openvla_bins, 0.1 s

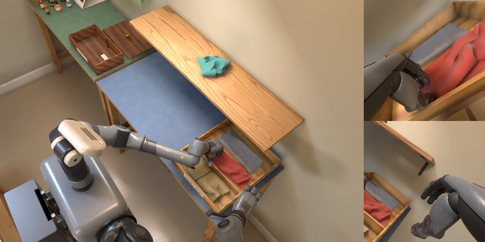R 245 303 1235, 22 14 96, 58 -81 -2, 56, tips 17 10 124, 27 83 125, 6 83 124, -16 83 121. L 165 179 1579, 3 57 82, -77 53 -35, 20, tips 17 -30 123, 25 -66 125, 6 -67 125, -14 -66 121. Base. Camera 2259, 5 -57 -82

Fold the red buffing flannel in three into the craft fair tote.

128 128 128 128 128 128 149 128 128 128 128 128 128 128 128 128 128 128 128 129 128 128 128 128 128 172 128 134 127 128 125 128 128 125 128 128 123 128 128 128 128
